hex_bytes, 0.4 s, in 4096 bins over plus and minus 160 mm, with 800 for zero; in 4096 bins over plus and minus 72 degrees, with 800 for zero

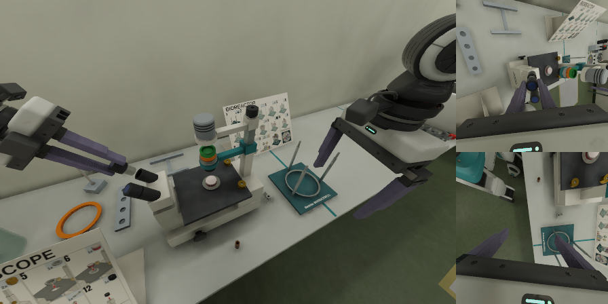R 251 287 207, 0 100 0, -17 0 98, 126. L -278 273 255, 52 82 24, 75 -58 34, 30. Base. Head 2 42. Camera 1364, 0 67 74, 100 0 0

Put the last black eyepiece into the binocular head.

80080080080080080004980180D86A800800800D5A800800800800800
